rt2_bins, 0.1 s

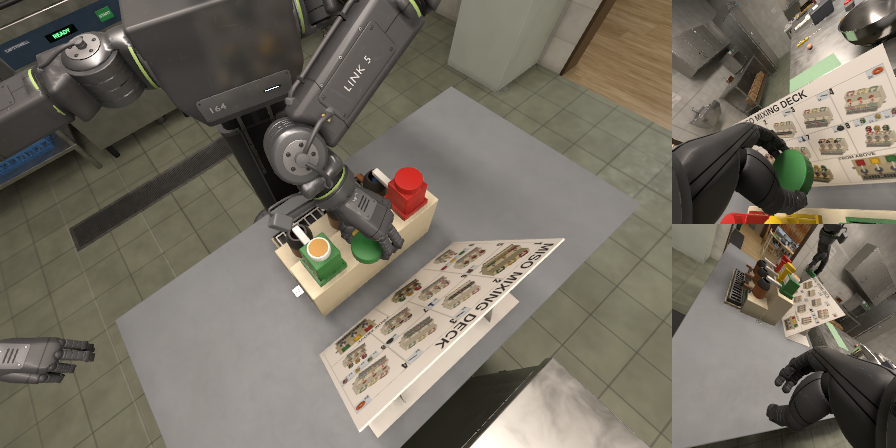R 448 -450 201, 0 0 -100, 34 94 0, 22, tips 13 22 104, 20 57 105, 6 56 105, -9 34 55, -18 33 50. L 513 81 286, -1 0 -100, -72 -69 1, 46, tips 13 -10 105, 21 -68 105, 6 -69 105, -8 -36 47, -18 -35 42. Base. Camera 705 -6 750, -47 10 -88, 39 91 -10

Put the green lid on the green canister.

0 128 128 128 128 128 128 186 128 128 128 128 128 128 128 128 128 128 128 128 128 128 128 119 116 125 129 128 136 156 128 128 128 128 128 128 128 128 128 128 128 128 128 128 128 128 128 128
